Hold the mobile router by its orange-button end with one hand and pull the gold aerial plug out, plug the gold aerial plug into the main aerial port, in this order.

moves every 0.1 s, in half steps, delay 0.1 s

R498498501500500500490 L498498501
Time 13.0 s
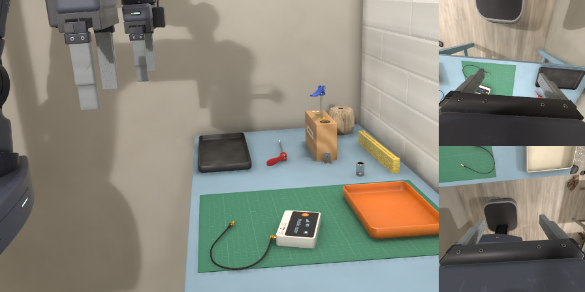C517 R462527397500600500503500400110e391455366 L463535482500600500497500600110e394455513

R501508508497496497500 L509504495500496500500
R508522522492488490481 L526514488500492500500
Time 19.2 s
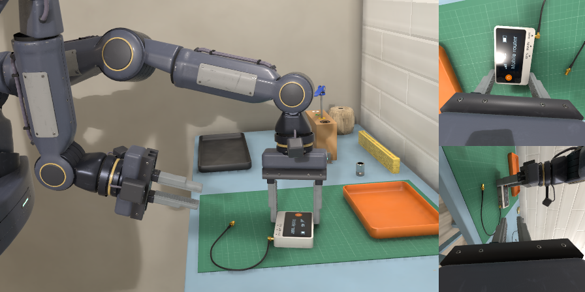C517 R486579436595529496529404499020e432484430 L527601450497599488402500521065e455524476

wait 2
L492488501501500502500
R499500498 L484476504500496506500
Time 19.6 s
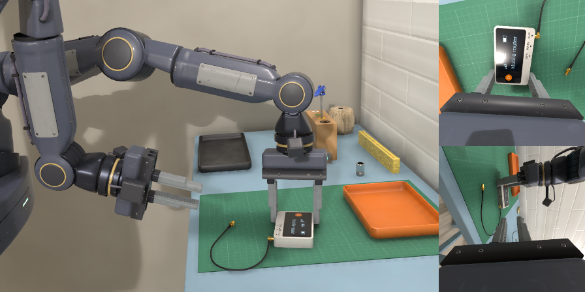C517 R486579436595529496529404499020e432484430 L527601450497599488402500521065e455524476

R502502499 L472466506500492513500
R506504500 L460464506501488521500
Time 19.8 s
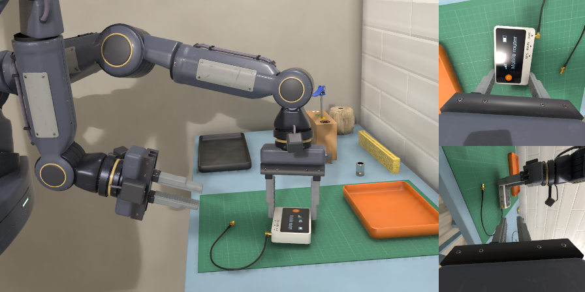C517 R487580436595530496529404499020e432484430 L526598451494599489402497519065e455522477

R513506500 L448464509503486525500
R515506499 L442466511503484525500
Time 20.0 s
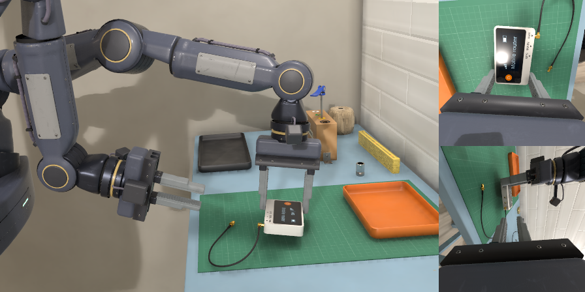C517 R488580436596529496529404499020e432485430 L521594452487599489402489515065e455520477

R515506499500498500500 L442470511504486522500
R515506499 L448478509503490518500
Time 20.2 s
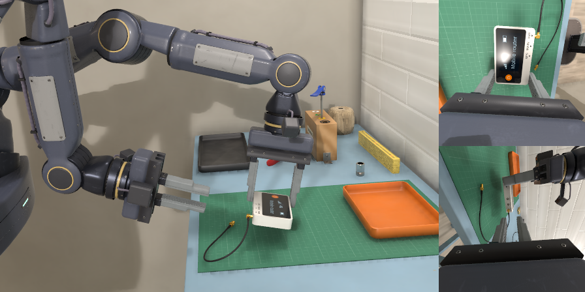C517 R490581436595529496529404499020e433486429 L515591453479597489402480509065e454516478

R515508499 L455484506501492515500
R510506498 L465488504500494511500
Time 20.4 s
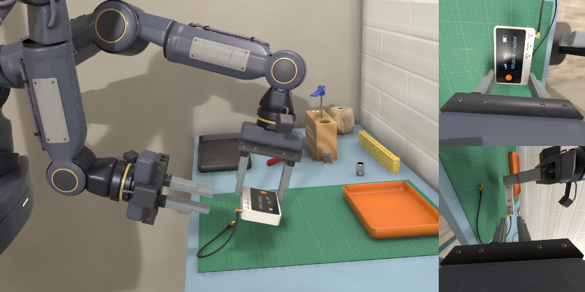C517 R492582436596529497529404499020e434486429 L510589454473596489404474505065e453512479

R504502499 L480492503
hold
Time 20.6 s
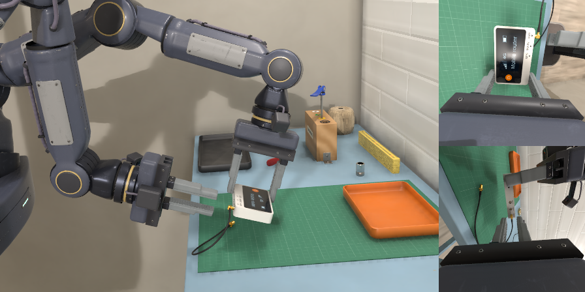C517 R493583436596529497529404499020e435487429 L507588454470595489404471503065e452509480

hold
hold
